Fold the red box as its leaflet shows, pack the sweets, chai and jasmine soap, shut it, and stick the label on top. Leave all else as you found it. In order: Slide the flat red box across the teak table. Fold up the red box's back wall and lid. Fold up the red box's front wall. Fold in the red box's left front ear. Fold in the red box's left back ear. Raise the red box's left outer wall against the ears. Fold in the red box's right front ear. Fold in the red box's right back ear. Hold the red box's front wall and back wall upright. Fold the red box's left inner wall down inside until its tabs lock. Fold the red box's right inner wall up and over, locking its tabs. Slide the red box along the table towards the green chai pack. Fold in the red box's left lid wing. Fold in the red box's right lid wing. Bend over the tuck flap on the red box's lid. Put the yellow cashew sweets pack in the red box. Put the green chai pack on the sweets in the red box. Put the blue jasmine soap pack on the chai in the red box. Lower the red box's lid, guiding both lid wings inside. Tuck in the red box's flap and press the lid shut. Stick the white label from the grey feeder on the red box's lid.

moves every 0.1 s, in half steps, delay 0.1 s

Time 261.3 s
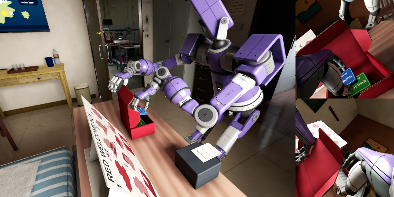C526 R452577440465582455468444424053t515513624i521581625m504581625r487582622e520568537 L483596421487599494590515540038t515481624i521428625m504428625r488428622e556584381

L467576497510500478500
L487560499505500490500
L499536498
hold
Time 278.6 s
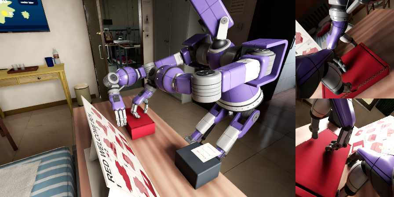C526 R458609419500600500538500408085t515497625i522597626m504596625r487597622e498561489 L485601421508600504592491537030t515473623i521429624m504426624r488429622e544542364

L509518504
R500500500500500500500 L500500500500500500500i500494502
Li500494501m500498501
Ri501500499 Li500494501
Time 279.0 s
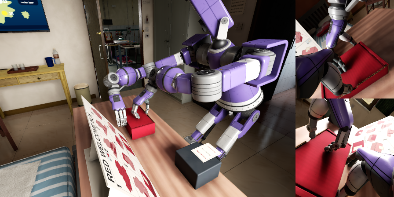C526 R458609419500600500538500407084t515497625i521596626m504596625r487597622e498561489 L486601421507600504592492537039t515480624i521427625m504425625r488424622e543542364

R500500500 Lm501500500
hold
Lm500501500
R500500500 L501510502500500496500
L505520504500500493500i500495501
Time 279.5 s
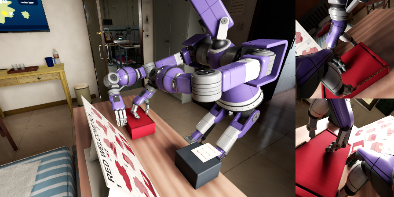C526 R458609419500600500538500407084t515497625i521595625m504596625r487597622e498561490 L485601421507600504592492537041t515481624i521425625m504424625r488424622e543542364

Ri501502500 L507522503
Li501495501
hold
hold
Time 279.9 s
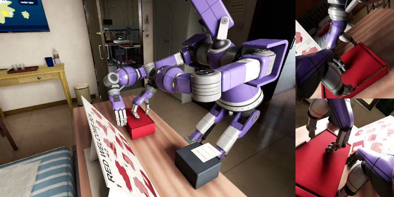C526 R458609419500600500538500407084t515497625i521596625m504596625r487597622e498561489 L485601421507600504592492538041t515481624i520425625m504425625r488424622e543542364

R486464500t500503500i500495500m500496500r500497500 L506508501502500492500t500496500i501502501m500504500r500504500
R474432500497500499500t500509500i500489500m500490500r500491500 L506492499500502493500t500495500i501504500m500505500r500505500
R477424500494508501500t500511500i500487500m500488500r500489500 L509458485500506500500i500505500m500505500r500505500
R494448506491518501500t500511500i500487500m500488500r500489500 L510424468498510508500t499500500i500502499m500500501r500504500e523454457
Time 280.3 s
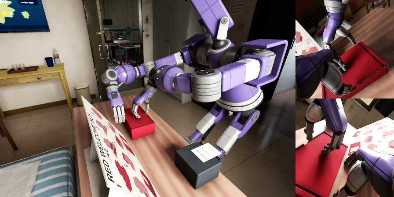C526 R455602419500600499538499407075t515501625i521591625m504592625r487593622e497557488 L486601421509600504592490537036t515478624i521426626m504428625r488428622e543542364

R503464505487528501500t500510500i500487500m500488500r500488500 L516408447496516517500t500490498i500507499m500503499e541444434
R508478505482532502500t500510500i500488500m500488500r500488500 L521414435496522524500t500499500i500502500m500502500e561452420
R508488502482532502500t500510500i500495500m500489500r500488500 L523422427495524527500t501492498i500504499m500504499
R508488502479534501500t500510500i500495500m500495500r500494500 L522420422495524527500t502480494i499511497m500507498
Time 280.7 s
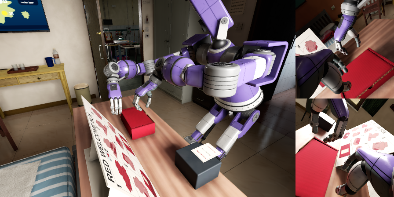C526 R455594419498600491522491403045t515514625i521573625m504576625r487577622e498558498 L489585412498600501596502527025t515472623i521432625m504432625r488431622e551532352

R508490502479534501500t500499500i500499500m500499500r500496500 L523422424495524527500t500503501i500500501m500499500
R509490504480534503500t501510498i500491499m500496499 L524424426495524527500m500497501
R508490502480534503500t500503500i500498500m500498500 L523422424494524528500e609478437
R508490502482534502500t500509498i500496499m500497499e520508551 L523426427494522525500i500498500
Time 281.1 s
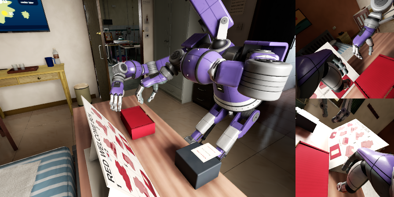C526 R456591419492597478498478402032t515522624i521568625m504570625r487570622e502563510 L493568396478598500597522510021t516470623i521434625m504433625r488431622e570528335

R508490502481534500500t501521494i499490497m500494498 L515454455498514515500
R508492502482534502500t499499500i500502500m500501500 L504482483
R510494501479536501500
R510492501479536501500t499488503
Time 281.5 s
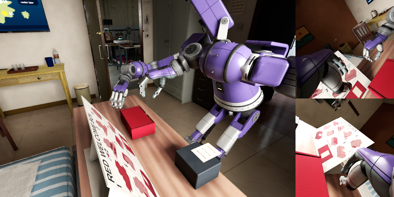C526 R458589419484594469475465410011t516537621i521561623m504565624r487569622e506565519 L495557386466594501594534499028t515475624i521432625m504432625r488431622e585525328

R512490500480534503500i500503501m500501501
R512490500480534503500
R511490498480534503500
R509490499482534502500
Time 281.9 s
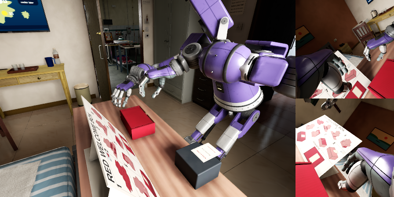C526 R460586419474588461455453424028t515526624i521569625m504569625r487569622e512571523 L495557386467594501594533499028t515475624i521432625m504432625r488431622e585525328

R509490499482536502500
R509490499480536503500
R509492499480536503500
R509492499482534502500
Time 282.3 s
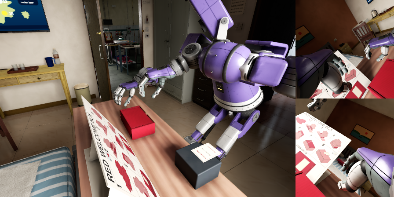C526 R461584418462582457439443445028t515525624i521569625m504569626r487569622e519583519 L495558386467594501594533499028t515475624i521432625m504432625r488431622e585525328

R504494500489522502500
hold
hold
R500502500
